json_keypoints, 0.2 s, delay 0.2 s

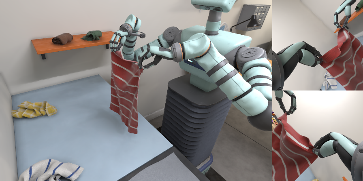R 515 -155 1168, 52 27 -81, 71 38 58, 0, tips 14 35 102, 18 48 104, 4 49 104. L 515 54 1168, 46 -36 -81, -64 50 -59, 0, tips 13 -35 103, 18 -47 105, 3 -45 104. Base. Camera 854 492 1414, -49 -69 -53, -82 56 3
{"right": {"points": [452.7, -188.0, 1265.6, 507.6, -159.2, 1162.3, 522.2, -151.4, 1174.3], "thumb": [13.9, 35.1, 102.0], "index": [17.7, 47.6, 103.6], "middle": [3.5, 48.7, 104.1]}, "left": {"points": [458.7, 97.2, 1265.3, 508.1, 58.8, 1162.4, 520.9, 48.9, 1174.2], "thumb": [13.0, -35.2, 102.9], "index": [17.9, -46.8, 104.7], "middle": [3.2, -45.4, 104.2]}, "base": [0.0, 0.0, 0.000]}

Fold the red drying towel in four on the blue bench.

{"right": {"points": [463.9, -188.0, 1253.0, 518.4, -159.1, 1149.6, 532.8, -151.5, 1161.2], "thumb": [13.7, 38.0, 101.0], "index": [17.5, 45.0, 102.7], "middle": [3.6, 47.7, 103.7]}, "left": {"points": [469.9, 96.9, 1252.0, 519.0, 58.8, 1148.8, 531.9, 48.9, 1160.6], "thumb": [14.1, -42.4, 100.3], "index": [17.3, -39.7, 101.8], "middle": [3.4, -43.9, 103.6]}, "base": [0.1, 0.0, 0.000]}
